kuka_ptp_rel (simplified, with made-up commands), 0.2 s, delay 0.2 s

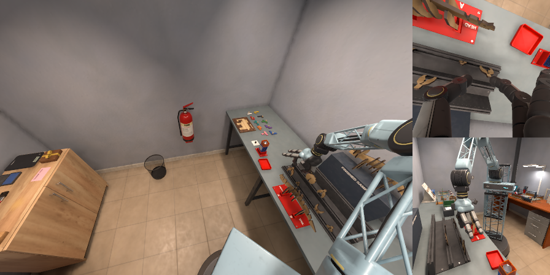R joints 12 50 15 92 -13 37 -52, 804 -1 158, 5 6 -100, 50 86 8, 37, tips 0 -31 176, 30 123 159, 0 29 178, -30 124 157. Torso joints 680. Base. Camera 8 248 979, 59 39 -71, 55 -83 0

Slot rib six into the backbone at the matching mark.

PTP_REL {A1 -1.00, A2 1.48, A3 -0.98, A4 -1.60, A5 0.42, A6 -0.18, A7 2.48}
GRIP(36.9)
